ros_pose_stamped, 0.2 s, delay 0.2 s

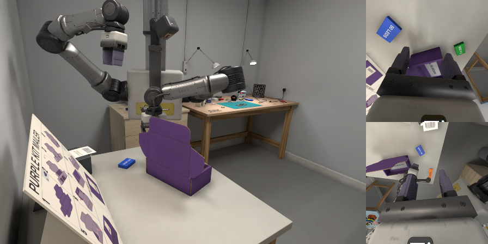R 402 -151 410, 10 -9 -99, -70 -71 0, 50. L 410 4 113, 0 0 -100, -26 96 0, 72. Base. Camera 1260 33 437, -95 10 -29, 9 99 4
right_pose: {position: {x: 0.4019, y: -0.1514, z: 0.4099}, orientation: {x: 0.923, y: -0.379, z: 0.063, w: 0.025}}
right_gripper: {position: 0.0501}
left_pose: {position: {x: 0.4104, y: 0.0042, z: 0.1126}, orientation: {x: -0.134, y: 0.991, z: 0.002, w: 0.003}}
left_gripper: {position: 0.0720}
base: {forward: 0.0000, left: 0.0000, turn_left: 0.000}

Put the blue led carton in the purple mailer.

right_pose: {position: {x: 0.4020, y: -0.1515, z: 0.4099}, orientation: {x: 0.923, y: -0.379, z: 0.063, w: 0.025}}
left_pose: {position: {x: 0.3803, y: -0.0737, z: 0.1090}, orientation: {x: 0.015, y: 1.000, z: 0.001, w: -0.001}}
left_gripper: {position: 0.0690}
base: {forward: 0.0000, left: -0.0001, turn_left: 0.000}
